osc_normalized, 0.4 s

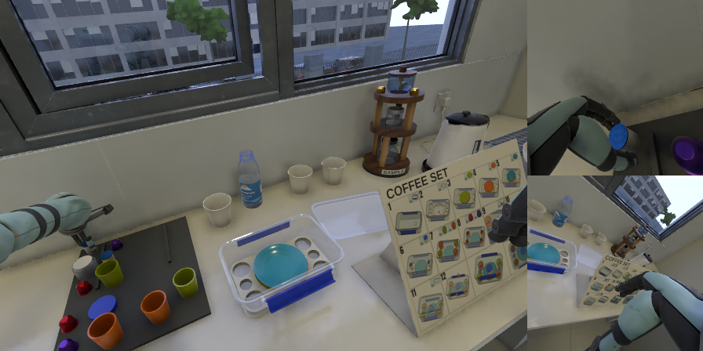R 363 -78 1138, 0 0 -100, 100 0 0, 81, tips 13 -10 103, 18 89 104, 3 90 105. L 486 763 788, 0 0 -100, -20 -98 0, 44, tips 13 -11 105, 17 -67 105, 4 -68 105. Base. Camera 207 38 1297, 78 36 -51, 37 -92 -9

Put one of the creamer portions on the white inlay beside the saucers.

[0.000, 0.000, 0.000, 0.000, 0.000, 0.000, -1.00, 0.000, 0.000, 0.000, 0.000, 0.000, 0.000, 0.000, 0.000, 0.000, 0.000, 0.000, 0.000, 0.000, 0.000, 0.000, 0.16, 0.000, -0.026, 0.000, 0.000, 0.032, 0.000, 0.000, 0.029, 0.000, 0.000, 0.000, 0.000]
